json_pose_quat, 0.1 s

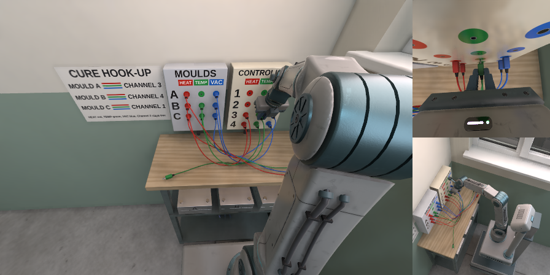R 556 -127 172, 47 0 -88, -1 -100 0, 13. Base. Camera 6 146 539, 76 -4 -65, -6 -100 0
{"arm": {"position": [0.556, -0.127, 0.172], "rotation": [0.000, -0.970, 0.004, -0.242], "gripper": 0.013}, "base": [0.000, 0.000, 0.000]}

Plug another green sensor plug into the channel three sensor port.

{"arm": {"position": [0.574, -0.128, 0.170], "rotation": [-0.001, -0.970, 0.005, -0.244], "gripper": 0.000}}
